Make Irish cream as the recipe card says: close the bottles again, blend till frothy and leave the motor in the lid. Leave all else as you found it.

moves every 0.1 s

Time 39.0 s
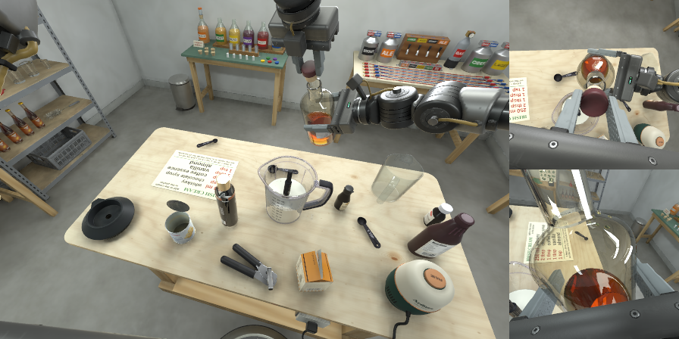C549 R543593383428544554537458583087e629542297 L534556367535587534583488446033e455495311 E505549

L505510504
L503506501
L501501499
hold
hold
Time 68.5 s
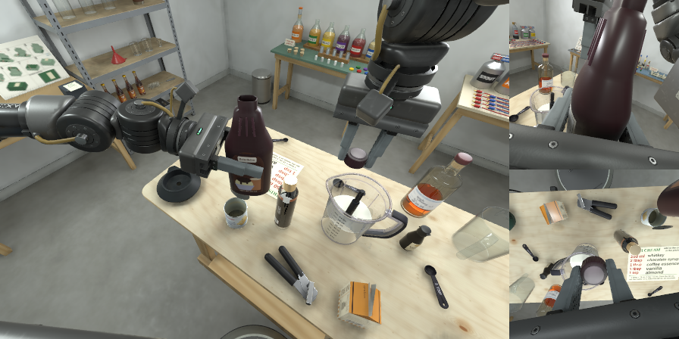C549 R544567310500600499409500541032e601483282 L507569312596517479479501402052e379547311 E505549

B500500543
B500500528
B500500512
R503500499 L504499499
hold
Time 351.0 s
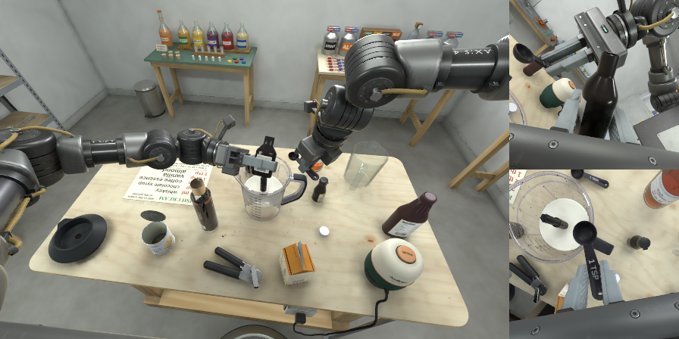C548 R534609344485597520581500558017e599527311 L515596333595500469478430432034e395574318 E505549

R464484500500492501500e471488506
R478488500500495501500
R491493501
hold
hold
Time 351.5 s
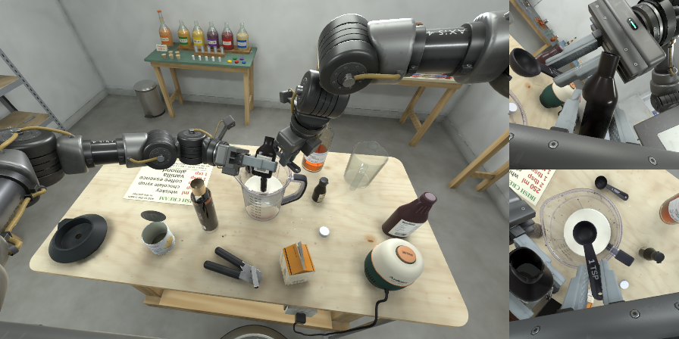C548 R523604345483597519576500565017e591523313 L515596333595500469478430432034e395574318 E505549

hold
hold
L499504500494503502500
L499509501488506504500
L499512502485507505500
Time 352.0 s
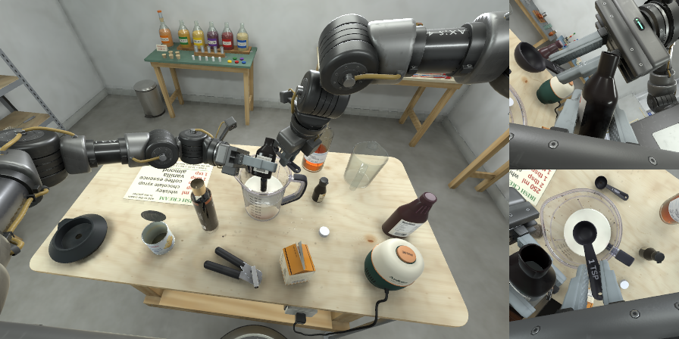C548 R523604345483597519576500565017e591523313 L515597333594500465477425438034e397575319 E505549

R501500500 L498511503485507506500
L497508504485507506500
L497505504486506507500
L498505503487506507500
L499503503488505506500
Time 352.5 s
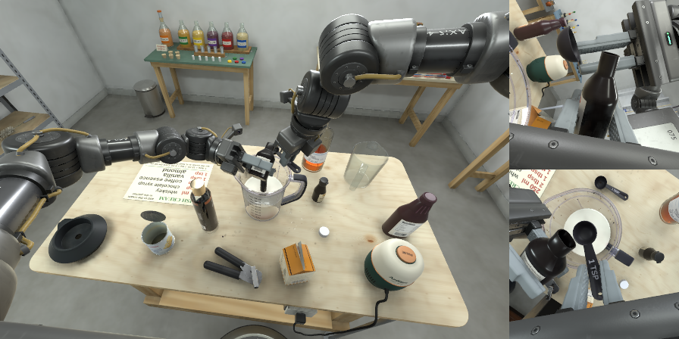C548 R523604344483597519576500565017e591523313 L513602335589500455481409462034e402577321 E505549

L499501502490503505500
L499499500492501504500
L500498499495500503500
L500498499497500502500
hold
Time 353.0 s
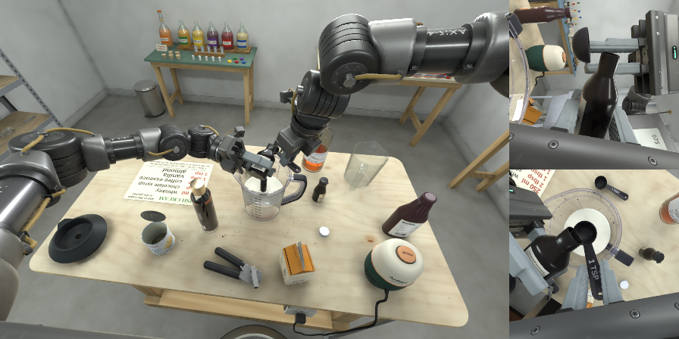C548 R523604345483597519576500565017e591523313 L513601335588500452486404475034e403577321 E505549

L500500500
hold
hold
hold
L500499499497500501500
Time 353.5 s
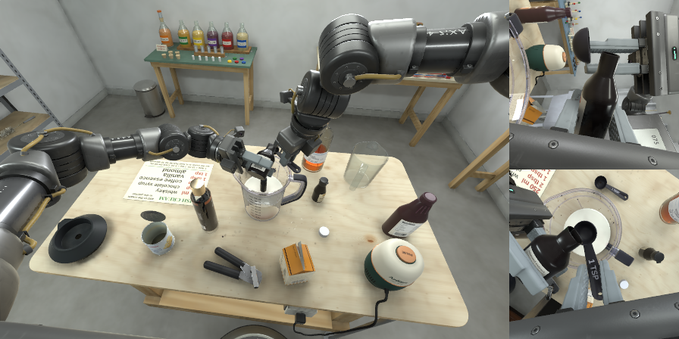C549 R523604344483597519576500565017e591523313 L513601335588500452486404475034e403577321 E505549

L500498499495500502500
L499498499496500502500
hold
L500499500
hold
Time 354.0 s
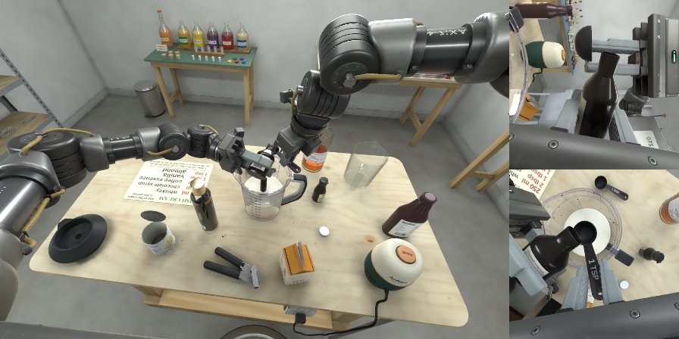C548 R523604344483597519576500565017e591523313 L513601335588500452488403480034e402578321 E505549

hold
hold
hold
L500498500498500501500
L500497499496500503500
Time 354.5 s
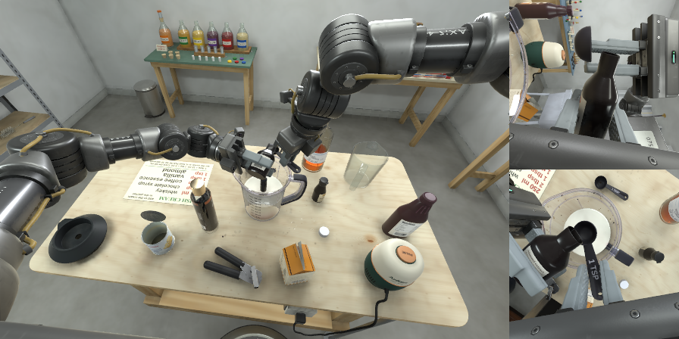C548 R523604345483597519576500565017e591523313 L513601335588499452489403481034e402578321 E505549

L500498499496500502500
hold
hold
hold
hold
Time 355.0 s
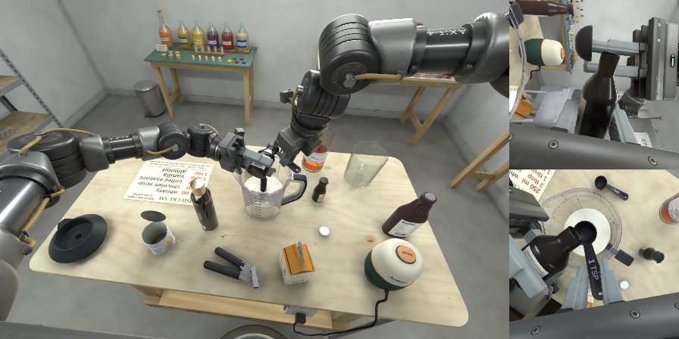C548 R523604345483597519576500565017e591523313 L513600335588499452491402484034e402578321 E505549

hold
L500499500498500502500
L500498500495500503500
hold
L500499499
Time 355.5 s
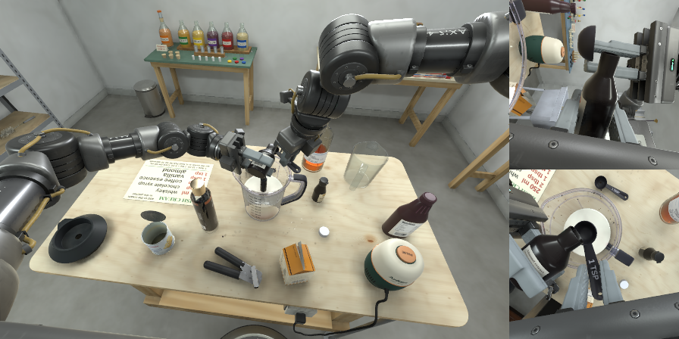C548 R523604345483597519576500565017e591523313 L513600335588500452493401488034e402578321 E505549

hold
hold
hold
hold
hold
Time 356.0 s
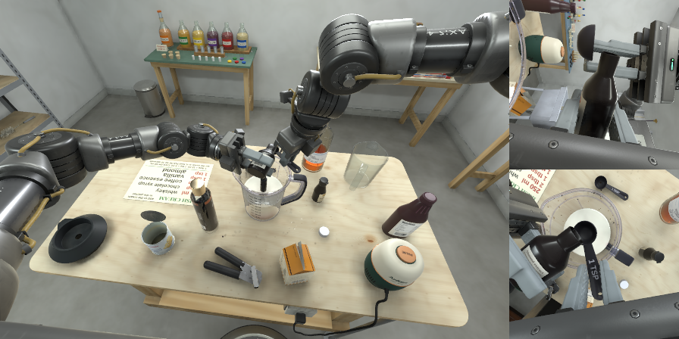C548 R523604345483597519576500565017e591523313 L513600335588500452493401488034e402578321 E505549

L500498500497500502500
L500497500495500503500
hold
hold
hold
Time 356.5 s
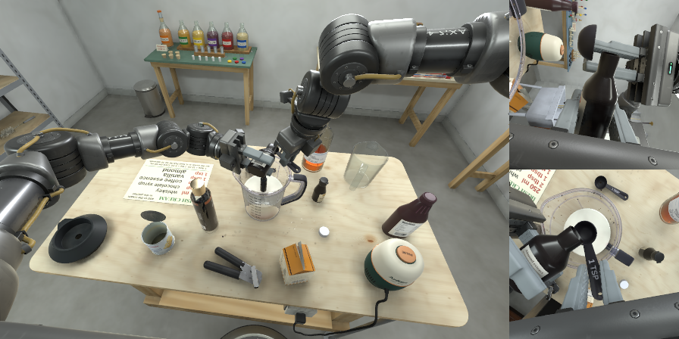C548 R523604345483597519576500565017e591523313 L513599335588500452496400493034e402578321 E505549

hold
hold
L500499500498500501500
L500498500496500502500
hold
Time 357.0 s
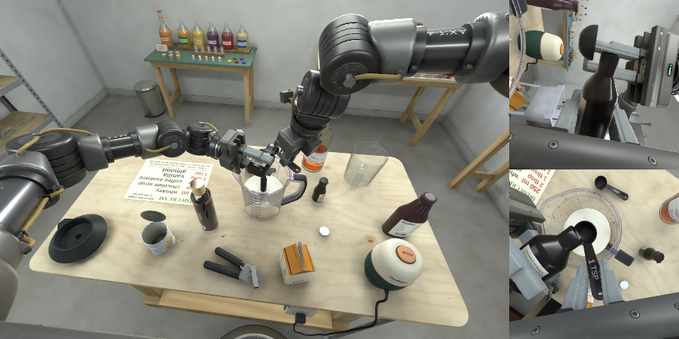C548 R523604344483597519576500565017e591523313 L513599335588500452497400495034e402578321 E505549

hold
hold
hold
hold
L500499500498500501500
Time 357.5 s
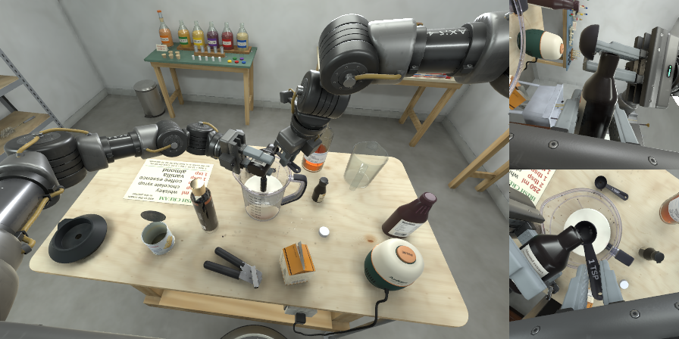C548 R523604344483597519576500565017e591523313 L513599335588500452498400496034e402578321 E505549

L500498500497500502500
hold
L500499500499500501500
hold
hold
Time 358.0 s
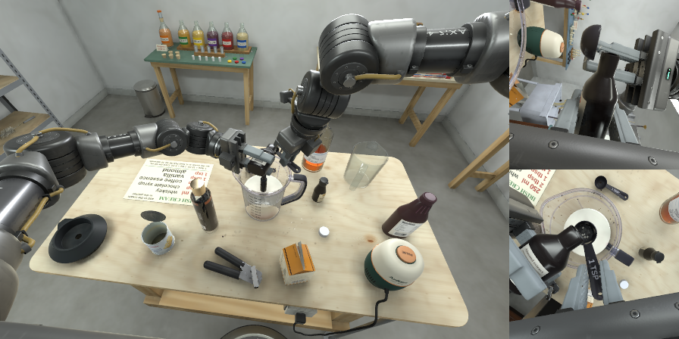C548 R523604345483597519576500565017e591523313 L513598335588500452500400499034e402578321 E505549

hold
hold
L500500499501500499500
hold
hold
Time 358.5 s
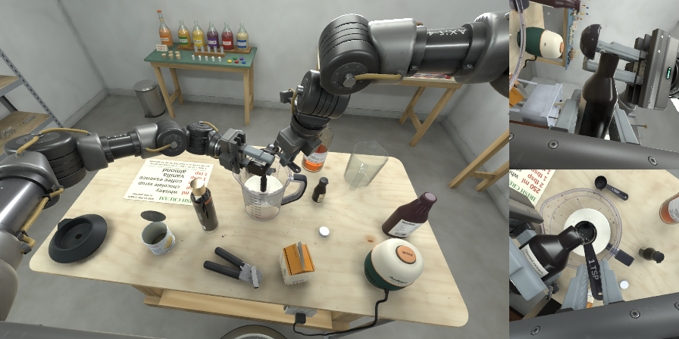C548 R523604345483597519576500565017e591523313 L513598335588500452499400499034e402578321 E505549

hold
hold
hold
L500499500498500501500
L500498500497500502500
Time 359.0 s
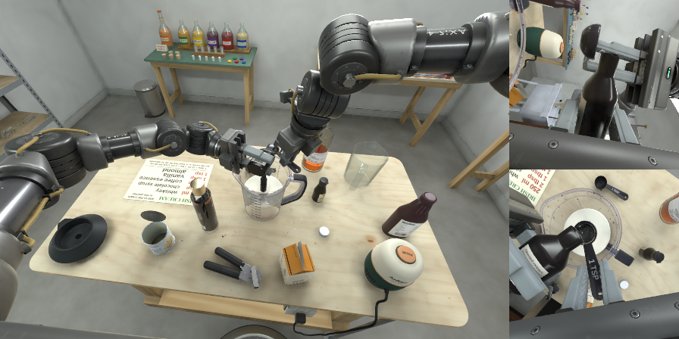C548 R523604344483597519576500565017e591523313 L513598335588500452499400500034e402578321 E505549

hold
hold
hold
hold
hold
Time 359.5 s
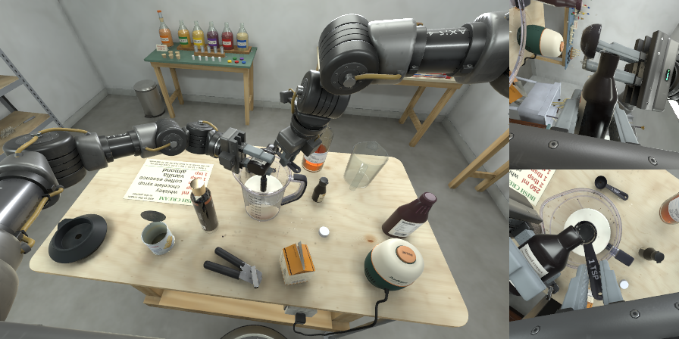C548 R523604345483597519576500565017e591523313 L513598335588500452501400501034e402578321 E505549

L501499500499500500500
L501499500498500501500
hold
hold
hold
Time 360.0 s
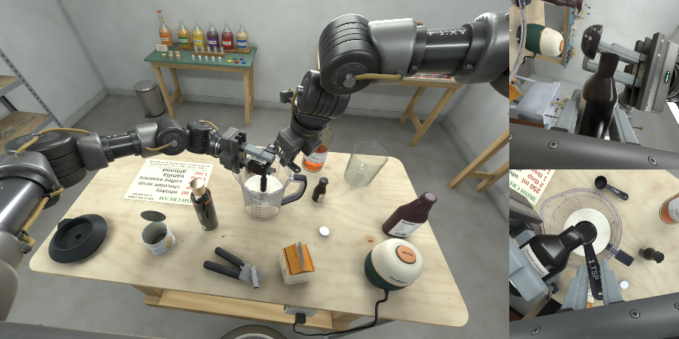C548 R523604344483597519576500565017e591523313 L513598335588500452502400503034e402578321 E505549

hold
hold
L500500499501500499500
L499503499507500496500
L499506499513500493500
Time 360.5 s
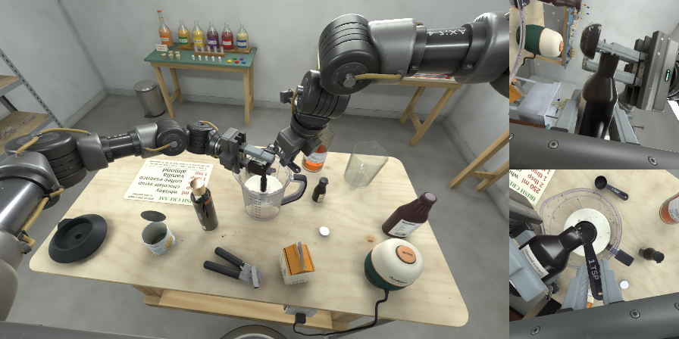C548 R523604345483597519576500565017e591523313 L513598335588500452499400500034e402578321 E505549

L500507500516500492500
L501507500515500492500
L501506500512500493500
L500504500508500495500
L500502500504500498500
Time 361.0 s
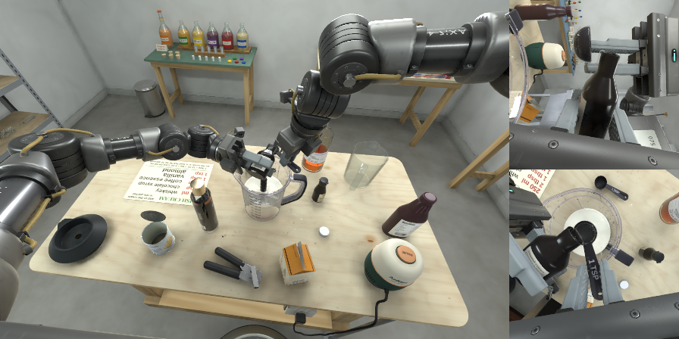C548 R523604344483597519576500565017e591523313 L513601335588499452487404477034e403578321 E505549

hold
hold
hold
hold
hold
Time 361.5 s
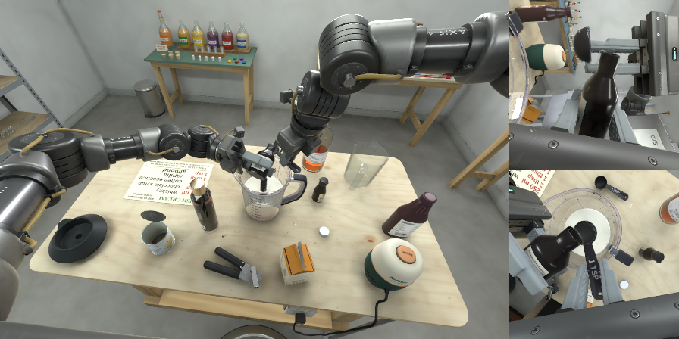C548 R523604345483597519576500565017e591523313 L513601335588500452487404476034e403578321 E505549

hold
hold
hold
hold
hold
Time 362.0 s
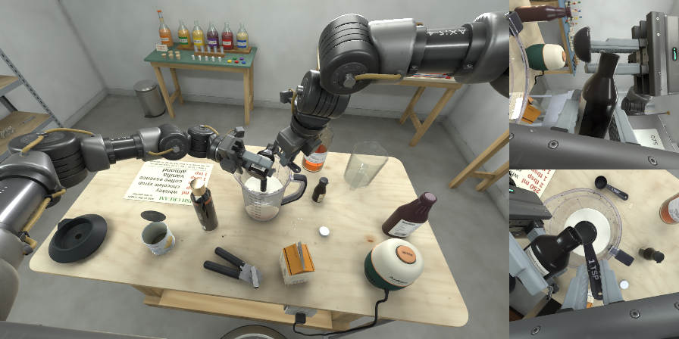C548 R523604345483597519576500565017e591523313 L513601335588500452487404476034e403578321 E505549

hold
hold
hold
hold
hold
